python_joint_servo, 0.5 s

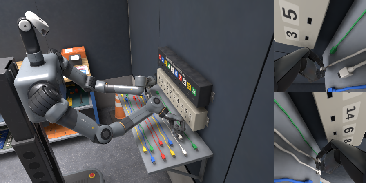R joints 37 12 -32 61 -30 -79 45, 697 -243 44, 0 -62 -79, 95 -25 19, 1, tips 13 33 124, 24 56 126, 6 44 71, -13 40 63. L joints 33 12 -24 63 -33 -74 39, 697 288 47, -1 61 -79, -95 -25 -19, 1, tips 15 -33 123, 25 -59 125, 6 -44 69, -13 -40 61. Torso joints 706. Base. Camera 275 -961 870, 21 81 -55, 96 -28 -4
right.servo_j([0.641, 0.212, -0.567, 1.059, -0.516, -1.374, 0.785])
right.gripper.move(0.001)
right.move_thumb(0.013, 0.033, 0.124)
right.move_index(0.024, 0.056, 0.126)
right.move_middle(0.006, 0.044, 0.071)
right.move_ring(-0.013, 0.040, 0.063)
left.servo_j([0.584, 0.217, -0.419, 1.095, -0.576, -1.298, 0.685])
left.gripper.move(0.001)
left.move_thumb(0.015, -0.033, 0.123)
left.move_index(0.025, -0.059, 0.125)
left.move_middle(0.006, -0.044, 0.069)
left.move_ring(-0.013, -0.040, 0.061)
torso.move(0.706)
base.move(0.000, 0.000, 0.000)

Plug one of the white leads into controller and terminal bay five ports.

right.servo_j([0.443, 0.367, -0.552, 1.732, -0.339, -1.357, 0.343])
right.gripper.move(0.000)
right.move_thumb(0.018, 0.048, 0.119)
right.move_index(0.023, 0.041, 0.119)
right.move_middle(0.006, 0.044, 0.065)
right.move_ring(-0.013, 0.041, 0.058)
left.servo_j([0.329, 0.368, -0.431, 1.644, -0.353, -1.145, 0.293])
left.gripper.move(0.000)
left.move_thumb(0.020, -0.049, 0.119)
left.move_index(0.024, -0.044, 0.119)
left.move_middle(0.006, -0.045, 0.064)
left.move_ring(-0.013, -0.042, 0.057)
